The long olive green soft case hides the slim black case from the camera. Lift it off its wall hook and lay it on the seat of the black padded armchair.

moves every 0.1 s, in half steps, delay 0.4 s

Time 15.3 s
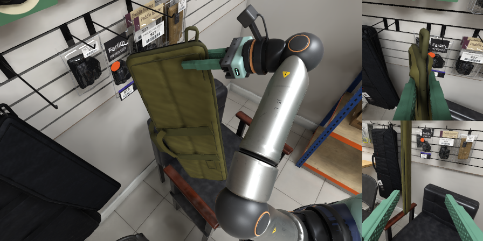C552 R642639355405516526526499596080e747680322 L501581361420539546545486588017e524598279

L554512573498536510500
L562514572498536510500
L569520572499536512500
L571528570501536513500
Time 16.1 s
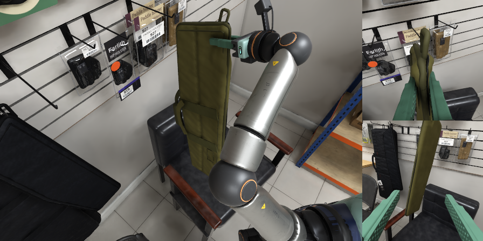C552 R642639355405516526526499596080e747680322 L523589395449537578584502554017e522600293

L552566544503514505500e493522543
L547562539503512505500e502514537
L544554534503510505500e503514535
L539546529504510503500e498524536
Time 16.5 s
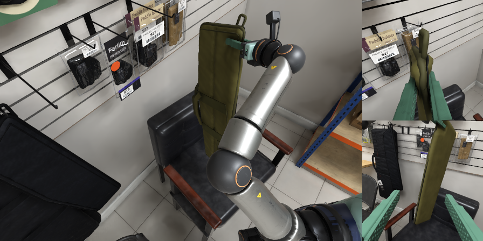C552 R642639355405516526526499596080e747680322 L538601410465533588594508534017e522603300

L530538521504508503500e496522530
L520534512504506503500
L513524505502502502500
L506518499
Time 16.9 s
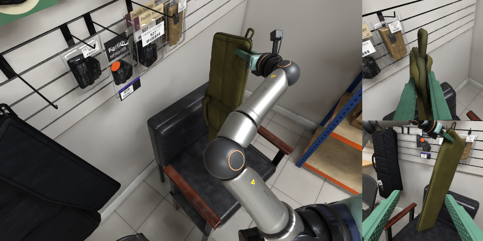C552 R642639355405516526526500596080e747680322 L549616419472532591596510526017e521607309

L502504498
hold
hold
hold
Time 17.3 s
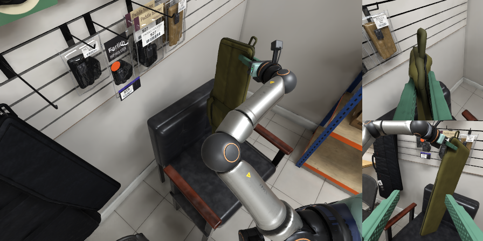C552 R642639355405516526526500596080e747680322 L553625423476532592597510522017e521611314

hold
hold
L501490496
hold
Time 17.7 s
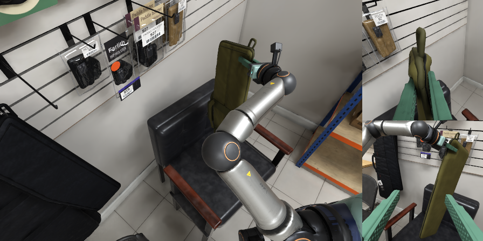C552 R642639355405516526526500596080e747680322 L554627423476532592597510522017e521611315

hold
hold
hold
hold
